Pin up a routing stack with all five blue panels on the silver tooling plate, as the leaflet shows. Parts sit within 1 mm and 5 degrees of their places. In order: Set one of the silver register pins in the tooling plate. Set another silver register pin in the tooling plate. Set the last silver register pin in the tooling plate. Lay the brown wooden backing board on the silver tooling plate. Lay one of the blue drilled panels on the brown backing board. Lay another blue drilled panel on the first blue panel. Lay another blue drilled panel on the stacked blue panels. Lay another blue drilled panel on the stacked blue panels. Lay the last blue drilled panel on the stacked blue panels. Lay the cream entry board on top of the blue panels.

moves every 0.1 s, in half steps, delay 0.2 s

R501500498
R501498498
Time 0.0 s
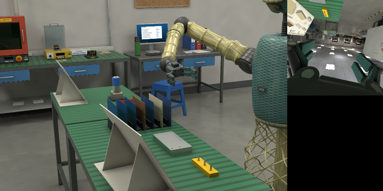C514 R551592697534515407593483532112e564536857

R500490500e500490500
R502480501e500480500
R503470499e500470500
R501464498e500464500
R501454498e502456501
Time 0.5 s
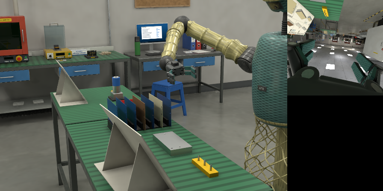C514 R552589698534515407593483532112e564532857

R501448498e504452500
R503452499e503456499
R501460498e500460500
R500460500e500462500
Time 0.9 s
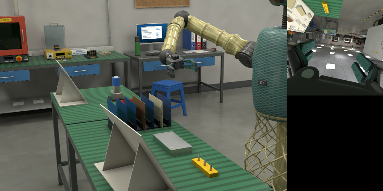C514 R551578697534516407593483532112e564522857

R500462500e500462500
R503460499e500462500
R503460499e500462500
R501462498e500462500
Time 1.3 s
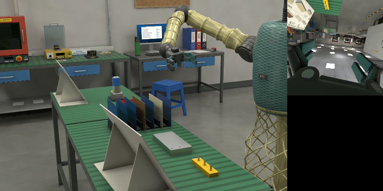C514 R551570698534515407593483532112e564514857

R500464500e498462499
R501460498e500460500
R501462498e500462500
R501464498e500464500
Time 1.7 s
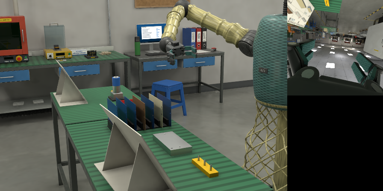C514 R551562698534515407593483532112e564505857

R500462500e500464500
R500462500e500462500
R503464499e498462499
R503458499e500460500
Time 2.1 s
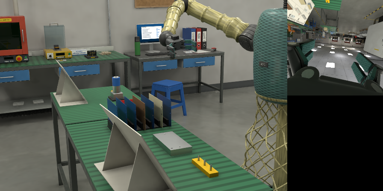C514 R551553697534515407593483532112e564497857

R501458498e500460500
R501462498e498462499
R501462498e498460499
R501456498e500458500
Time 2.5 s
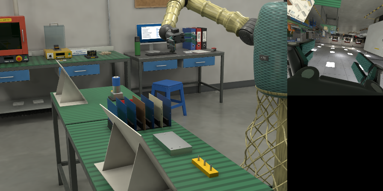C514 R552545697534515407593483532112e564489857

R501456498e500458500
R503458499e500458500
R502462501e500460500
R500468500e498464499
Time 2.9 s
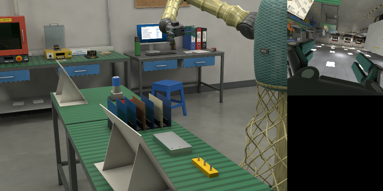C514 R551536697534515407593483532112e564480857

R501476498e496472498
R501486498e496482498
R501494498e498494499
hold
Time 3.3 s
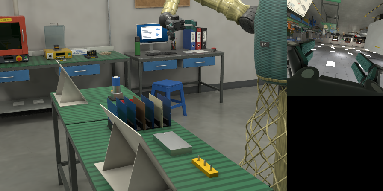C514 R552530697534515407593483532112e564474857

hold
hold
hold
B502500502
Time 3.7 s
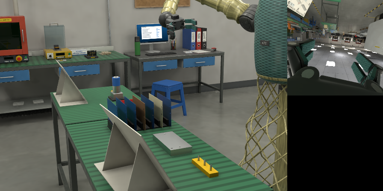C514 R551529697534515407593483532112e564474857

B510500512
B522501528
R494504490 B534501544
B544502556
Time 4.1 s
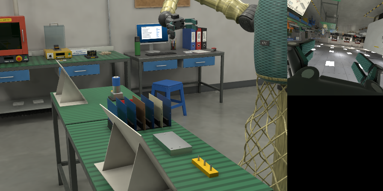C514 R551528690538515409592483535112e555474849

R497502489 B550503564
B551503565
B547503559
B540502549
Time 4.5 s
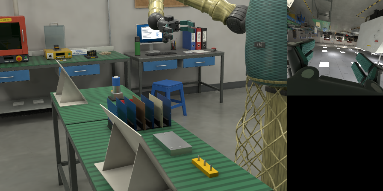C514 R544529650554515417584483552112e521473809

B529501535
R505496507 B515501518
hold
R507494513
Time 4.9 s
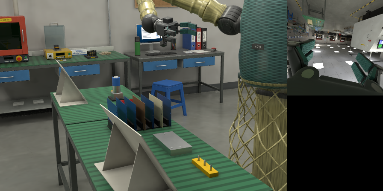C514 R545530627563516424578482560112e505473782

hold
hold
hold
hold
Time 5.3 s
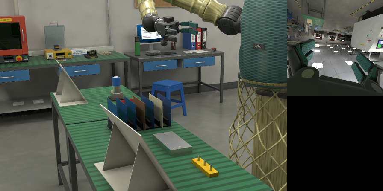C514 R545529628563515424578483560112e505474783

hold
R503498500
hold
hold
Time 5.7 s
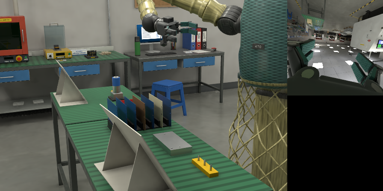C514 R545529628563515424578483560112e505474783

hold
R503504500500500503500
R503510494501500504500
R503518489502500507500
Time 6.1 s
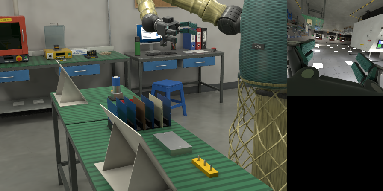C514 R545530628563516424578483560112e505473783

R503524489503500511500
R503530489503502514500
R504536484503502517500
R504542482505500521500e501476462
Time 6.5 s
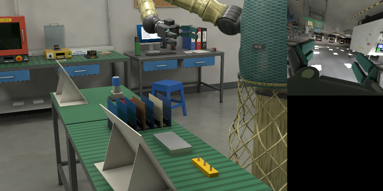C514 R545535626561522424579488560112e504472779

R503550480506500523500e502470458
R503554480506498525500e502472452
R504560482505498530500e502474449
R501564482505498532500e503472445
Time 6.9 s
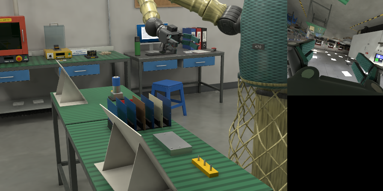C514 R546545622557534425580500560112e504467770

R501568482508496535500e505472438
R501572482509494537500e505472432
R500574483508492538500e507472426
R500576486508490541500e510474423
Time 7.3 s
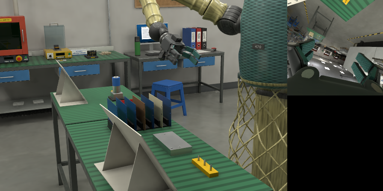C514 R546560618548550428576517563112e505462757

R498578487506488542500e512476419
R497578489506486545500
R496578490506484545500
R496576490506482545500
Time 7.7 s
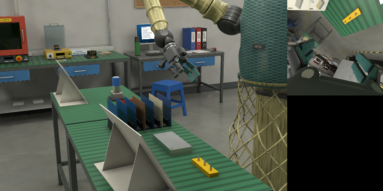C514 R545577615536566434561536571112e506458739

R496574493508480547500
R496570493508478547500
R497568492506476548500e530490403
R497564492505474547500e530498406
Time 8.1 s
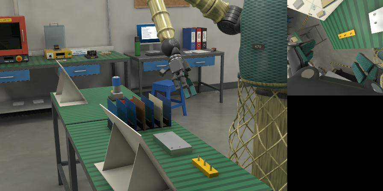C514 R544594613521579442534550580112e511456720

R498560493506474545500e533500406
R498556493506472545500
R501554493506470545500
R504550490505470544500e538510409
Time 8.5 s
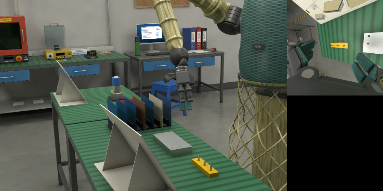C514 R543606612506584447504553585112e515456705

R505544489503470542500e537514416
R507540490503468540500e541514417
R510536490503468537500e544516420
R513534487503470537500e543518424
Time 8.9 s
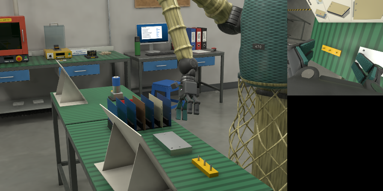C514 R544618609490585449463545582112e525459682

R515530487502470535500e544520429
R517528486502472533500e544520434
R518526487502474530500e542522440
R518522487500474528500e540520444
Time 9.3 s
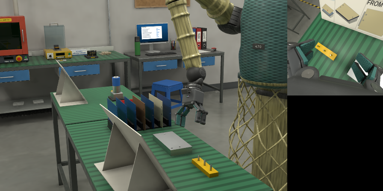C514 R547625607480582447436530570112e535463667

R520518488502474527500e537520450
R521516490502478524500
R518514490499480521500
R518512490499480518500e528518466
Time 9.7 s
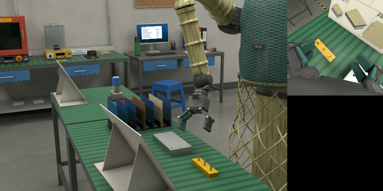C514 R551629604475578443419515557112e543467656

R517512491500484517500e521516473
R514510494500486514500e521514476
R514508494500488511500e520510480
R511504494500492508500e515508484
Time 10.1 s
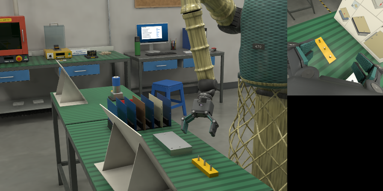C514 R555632602473575439411504545112e549471649

R508502497500494506500e514506488
R504502499
hold
hold
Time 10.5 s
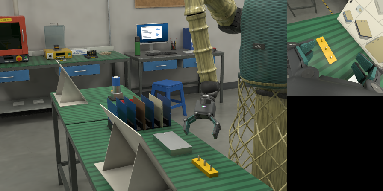C514 R556632601472573438409500541112e551472647

R499514496499500501475
R497532492499500501460
R496548487500502500460
R494556483500502500460
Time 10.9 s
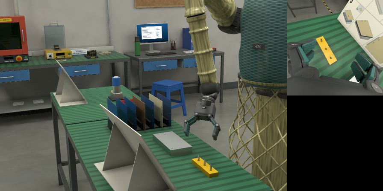C514 R556636601472573438409500541091e551476645

R496556487500502500460
R497550492500500500466
R499538496
R500524500
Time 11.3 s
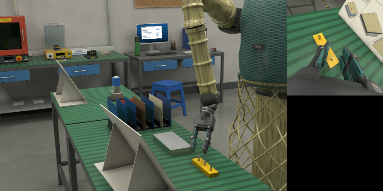C514 R555647597471573438409500542023e550488641

R501510501
R501502501
hold
R500500500500502500478
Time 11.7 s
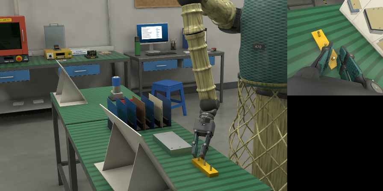C514 R555651597471573438409500542021e549491640

hold
hold
hold
hold
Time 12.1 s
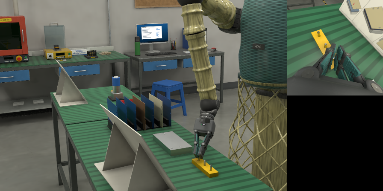C514 R555651597471573438410500543007e549491640

hold
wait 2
R500482500
R499464501
R486450514500504500500
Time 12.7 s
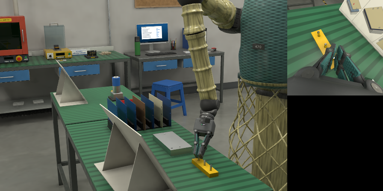C514 R555650597471573438409500543007e550490640

R471448533500510500500
R450468554499520499500
R432494573499526499500
R423508579500528500500
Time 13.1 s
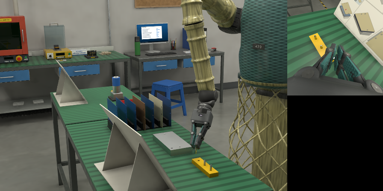C514 R549640604466573441413500550007e547480646

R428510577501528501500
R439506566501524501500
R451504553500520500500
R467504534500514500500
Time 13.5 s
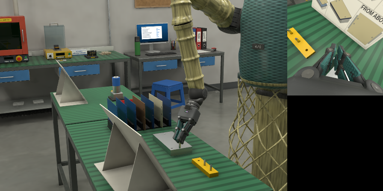C514 R535642619457573447423501564007e539481652

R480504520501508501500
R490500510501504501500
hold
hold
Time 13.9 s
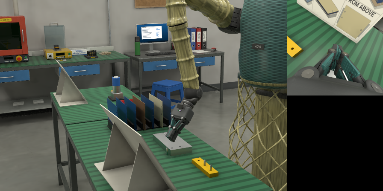C514 R528642625452573452429500570000e534482656

hold
R496500499501504496500 B500500500
R491500497506510491510
R484498493508516486507
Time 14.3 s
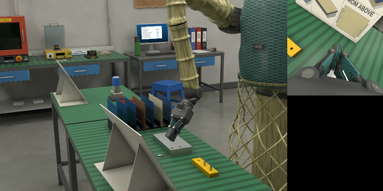C514 R528642626452573452429500571000e534482656

R480496492510522479509
R476496490512526476500
R476496490514526474505
R476500490514526474500
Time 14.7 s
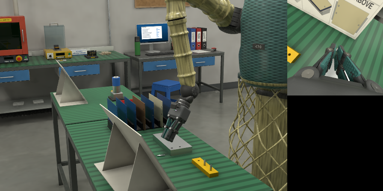C514 R523642624457583465442504581008e535476658

R474502489512526473504
R474506489512526473500
R474512489514526474503
R474522489512526476500
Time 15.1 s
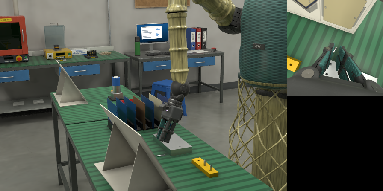C514 R518643622469593481460505591016e542471654

R476532488511526477500
R477536492511522480500
R482534493510516484503
R487526496507510490500
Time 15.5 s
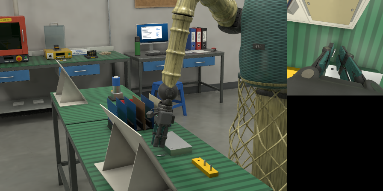C514 R512650620484598494479502598019e557479640

R493516499503508494500
R497506500
hold
hold
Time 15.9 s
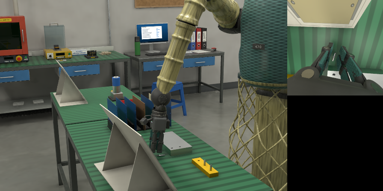C514 R510654619489599498485501599022e561486635

R500500500
hold
hold
R500508503501498499500
R499516504501496499500
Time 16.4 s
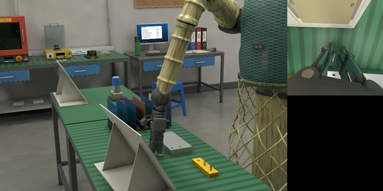C514 R510654619489599498485501599022e561486635

R497522503500496500500
R497520503
R500518503
R501512501
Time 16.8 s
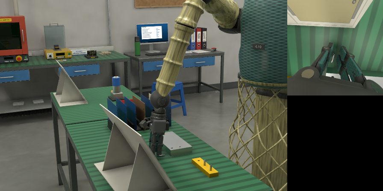C514 R510657620489599498482500598022e558489635

R501506499
hold
R500500500
R500500500500498500485
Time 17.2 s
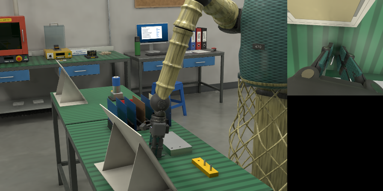C514 R510660620489599498482500598022e558491635

hold
hold
hold
R500498500500500500497
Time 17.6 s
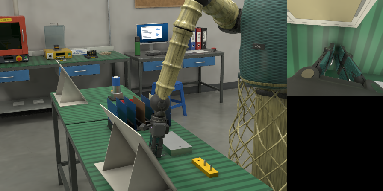C514 R510660620489599498481500598008e557491635

hold
hold
hold
R501488501499500507500
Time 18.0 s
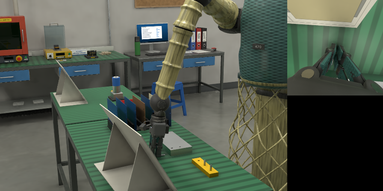C514 R510660620489599498481500598007e557491635

R503478500497498511500
R506472503495496517500
R509474506493494524500
R509480508493494530500
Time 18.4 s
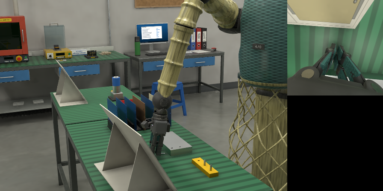C514 R510656620482598495480501598007e557486637

R511486508492492531500
R513488507491492533500
R514488508492492534500
R516490510491492535500e493514499
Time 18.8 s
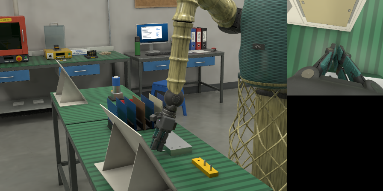C514 R512652622460591488474502597007e549481644

R517490508491492535500e500522492
R513492507491492530500e511524483
R511494505493494524500e519522477
R511496505496496516500
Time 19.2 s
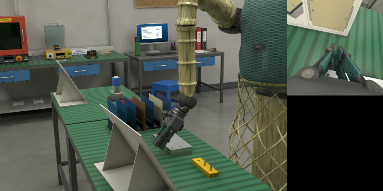C514 R515650623442579480469501595007e548484643

R511498505499498510500
R511498505499500507500
R513498507
R513494504
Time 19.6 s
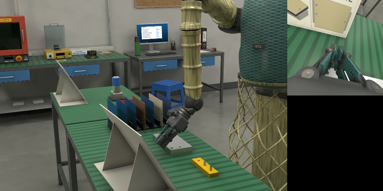C514 R517649625435572476466500594007e552487640

R513492504
R514494505
R514494505
R513496504500500500507
